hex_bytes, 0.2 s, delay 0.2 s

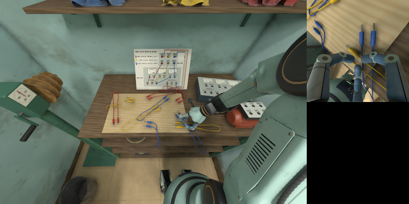R 185 586 289, -52 86 4, 85 52 -6, 18, tips 0 -17 133, 15 9 132, -15 9 132. Base. Camera 1521, 0 80 60, 100 0 0

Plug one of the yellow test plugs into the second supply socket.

7ED7F383C7E580C813DE4800800800800800800800800800800800800
